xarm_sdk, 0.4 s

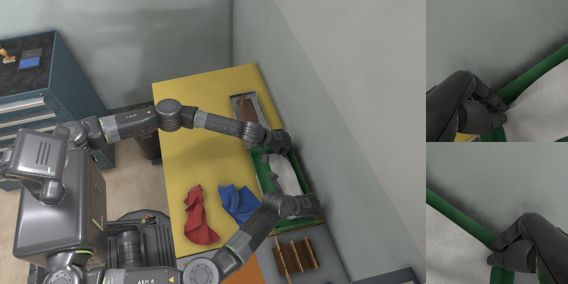R 768 -119 46, 16 -1 -99, 99 -2 16, 0, tips 15 40 126, 21 53 126, 3 49 127, -12 47 122, -28 49 109. L 768 119 45, 16 0 -99, -99 2 -16, 0, tips 15 -40 125, 22 -52 126, 4 -51 125, -12 -47 121, -27 -48 110. Base. Camera 431 -357 1037, 7 51 -86, 97 -23 -6
right.set_servo_cartesian([767.5, -118.7, 45.7, 170.6, 0.2, 88.9])
right.set_gripper_position(0)
right.move_thumb(14.7, 40.0, 126.2)
right.move_index(21.1, 53.1, 126.4)
right.move_middle(3.0, 48.8, 126.8)
right.move_ring(-12.4, 46.9, 121.9)
right.move_little(-27.6, 48.8, 109.2)
left.set_servo_cartesian([767.6, 118.8, 45.2, -170.6, 0.0, -91.0])
left.set_gripper_position(0)
left.move_thumb(15.0, -39.7, 125.3)
left.move_index(21.9, -51.8, 126.0)
left.move_middle(4.2, -50.8, 125.1)
left.move_ring(-12.3, -46.8, 121.3)
left.move_little(-27.2, -48.4, 109.6)
base.move(0.0, 0.0, 0.0)

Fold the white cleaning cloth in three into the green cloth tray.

right.set_servo_cartesian([771.2, -118.7, 44.7, 170.1, 0.3, 88.8])
right.move_thumb(16.4, 62.8, 118.5)
right.move_index(20.0, 42.0, 122.4)
right.move_middle(4.2, 42.4, 123.5)
right.move_ring(-12.4, 47.8, 121.2)
right.move_little(-27.5, 48.8, 109.3)
left.set_servo_cartesian([771.2, 118.7, 44.2, -170.2, -0.2, -91.0])
left.move_thumb(16.6, -57.7, 118.8)
left.move_index(20.5, -41.6, 122.0)
left.move_middle(4.5, -46.6, 123.0)
left.move_ring(-12.2, -47.4, 121.2)
left.move_little(-27.1, -48.4, 109.6)
